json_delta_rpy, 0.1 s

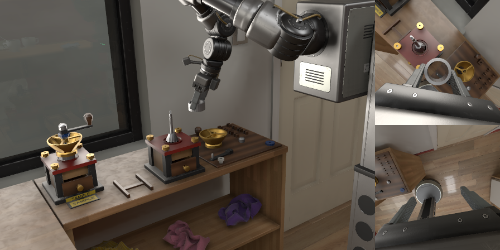R 455 -284 368, 0 0 -100, 0 -100 0, 110. L 415 349 235, 32 21 -92, 56 -83 0, 59. Base. Camera -781 1090 674, 81 -47 -35, -52 -85 -5

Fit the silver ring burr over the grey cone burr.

{"left": {"position": {"x": 2.0, "y": 18.5, "z": 11.3}, "rotation": {"roll": 0.2, "pitch": -0.2, "yaw": -0.5}, "grip": 0.45}}
